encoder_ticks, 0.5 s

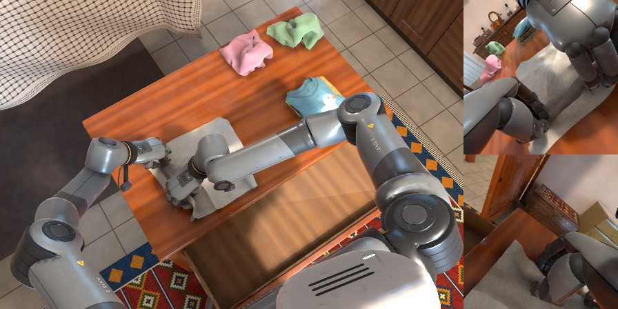R joints 55 37 -87 99 70 -33 -18, 453 55 776, 1 1 -100, 3 100 1, 19, tips 17 29 123, 25 65 124, 6 65 124, -14 61 121. L joints 77 35 -129 60 9 35 64, 584 79 775, 1 -1 -100, -4 100 -1, 0, tips 17 -42 122, 24 -55 124, 6 -57 124, -13 -52 121. Torso joints 693. Base. Camera 143 73 1834, 32 -17 -93, -50 -87 -1
2671,2471,1060,3169,2849,1678,1845,19,17,29,123,25,65,124,6,65,124,-14,61,121,2927,2441,578,2732,2145,2451,2778,0,17,-42,122,24,-55,124,6,-57,124,-13,-52,121,693,0,0,2048

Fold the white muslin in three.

2671,2470,1058,3164,2853,1676,1842,32,17,22,124,26,71,124,6,70,124,-15,70,121,2923,2437,577,2725,2146,2455,2777,0,17,-40,123,24,-55,124,6,-56,124,-13,-51,121,692,0,0,2048
